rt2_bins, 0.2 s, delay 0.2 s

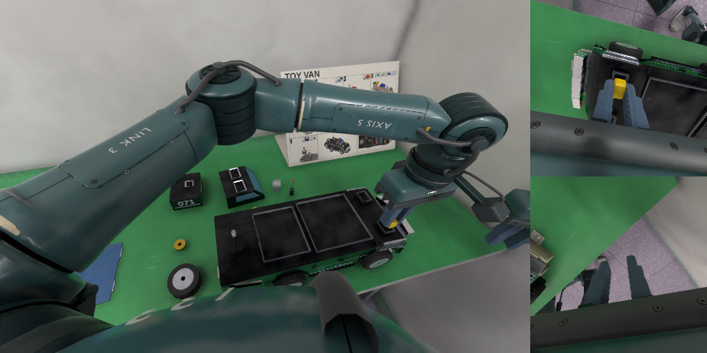R 434 -381 114, 1 -1 -100, 0 -100 1, 23. L 396 -154 156, 0 -1 -100, -49 87 -1, 15. Base. Head 16 46. Camera 107 22 509, 67 19 -72, 27 -96 0

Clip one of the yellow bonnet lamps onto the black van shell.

0 128 128 128 128 128 128 201 128 128 123 128 128 128 255 128 128 128 128 128
